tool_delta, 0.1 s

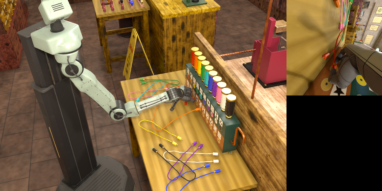R 247 1288 1613, 81 55 17, -28 12 95, 9, tips 23 36 129, 24 77 130, 8 52 86, -13 49 77. Base. Camera 1331, -4 61 79, 100 6 0

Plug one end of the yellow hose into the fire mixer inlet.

R500500500500500500501t499499500i499500499m500501503r500500501 B500500500
